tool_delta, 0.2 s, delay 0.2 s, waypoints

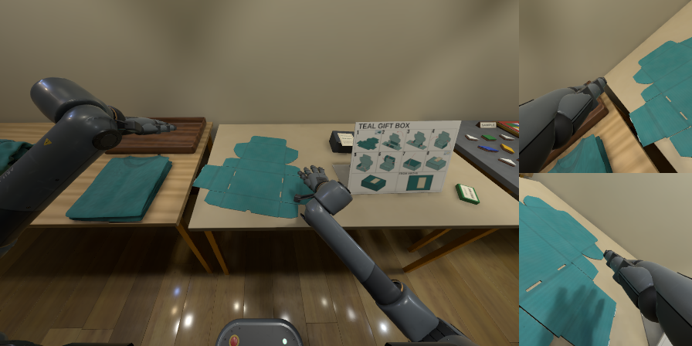R 195 529 424, 3 97 23, 11 -23 97, 27, tips 60 103 74, 33 140 100, 6 153 101, -22 144 97. L -305 319 412, 1 100 6, -7 6 -100, 27, tips 59 -103 74, 33 -141 99, 6 -152 102, -22 -144 97. Base. Head 0 45. Camera 1380, 0 71 71, 100 0 0

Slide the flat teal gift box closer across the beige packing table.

R482545583499500500500t498500500i500501499m500500500r500500501 L517464592510501511499t499499500i500499498m500500500r500501500 B500500500
